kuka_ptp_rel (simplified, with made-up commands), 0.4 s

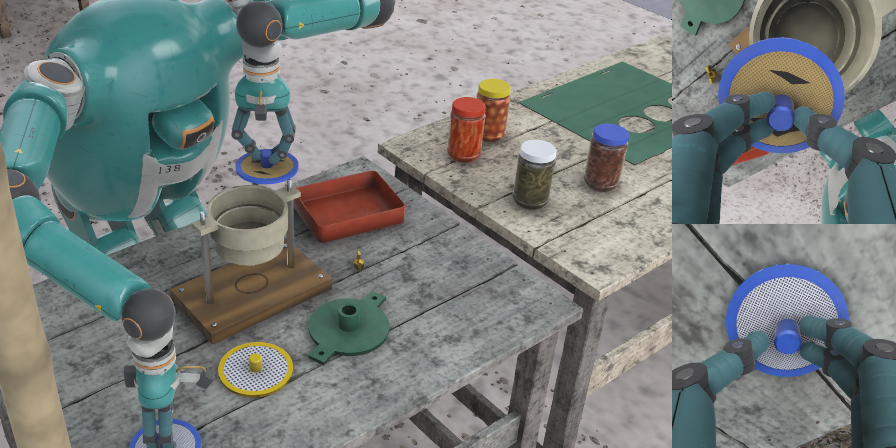R joints 97 69 -81 61 98 -77 57, 613 -416 34, 0 0 -100, 72 -70 0, 24, tips 0 -21 145, 12 20 146, -12 20 147. L joints 131 39 -69 96 110 -99 132, 420 -30 280, 1 0 -100, -72 -69 0, 13, tips 0 15 146, 12 -15 147, -12 -15 147. Torso joints 397. Base. Camera 1465 -918 1110, -57 58 -58, 71 71 1

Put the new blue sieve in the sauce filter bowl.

R: PTP_REL {A1 0.84, A2 -0.27, A3 -2.38, A4 -0.46, A5 1.34, A6 1.21, A7 -0.33}
R: GRIP(0.0)
R: SET_thumb({thumb_x 0.0, thumb_y 4.5, thumb_z 0.0})
R: SET_index({index_x 0.0, index_y -5.7, index_z 0.0})
R: SET_middle({middle_x 0.0, middle_y -6.1, middle_z 0.1})
L: PTP_REL {A1 -4.70, A2 15.65, A3 2.48, A4 15.14, A5 2.02, A6 0.16, A7 -1.00}
L: GRIP(0.4)
